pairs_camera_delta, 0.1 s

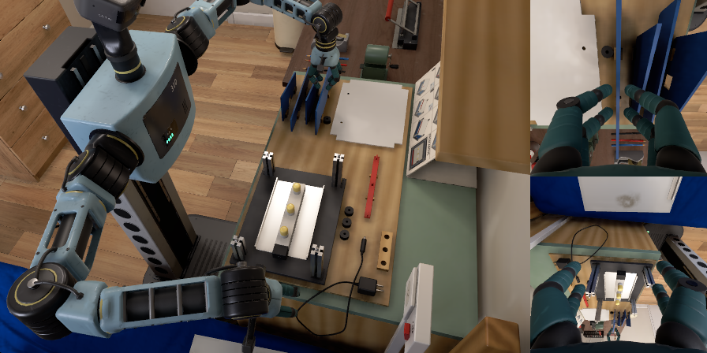R 0 240 808, 14 32 94, -98 -9 18, 100, tips 18 -58 131, 19 58 131, -19 58 131, -19 -58 131. L 188 -301 1307, 8 60 79, -96 -17 23, 15, tips 18 15 131, 19 -16 131, -19 -16 131, -19 15 131. Base. Camera 1793, -9 -60 -79

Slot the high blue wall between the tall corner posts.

R: position x=+0 y=+0 z=+0 grip=-1 thumb thumb_x=+0 thumb_y=+0 thumb_z=+0 index index_x=+0 index_y=+0 index_z=+0 middle middle_x=+0 middle_y=+0 middle_z=+0 ring ring_x=+0 ring_y=+0 ring_z=+0 | L: position x=+2 y=+4 z=+8 rotation rx=+0.2 ry=+0.2 rz=-0.2 grip=+1 thumb thumb_x=+0 thumb_y=+0 thumb_z=+0 index index_x=+0 index_y=+0 index_z=+0 ring ring_x=+0 ring_y=+0 ring_z=+0 | base forward=+0 left=+0 turn_left=+0.0
